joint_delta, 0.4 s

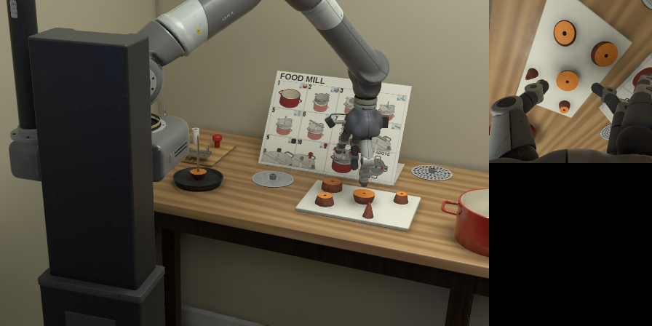R joints 43 54 0 81 -12 52 -79, 535 -437 102, 2 1 -100, 93 35 2, 81, tips 0 -53 176, 30 122 159, 0 51 178, -30 124 157. Torso joints 905. Base. Camera -1211 -611 791, 90 25 -36, 28 -96 2

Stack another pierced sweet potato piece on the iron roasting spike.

R511536499460500506494500t500500500i500503497m500500500r500500500 B500500500
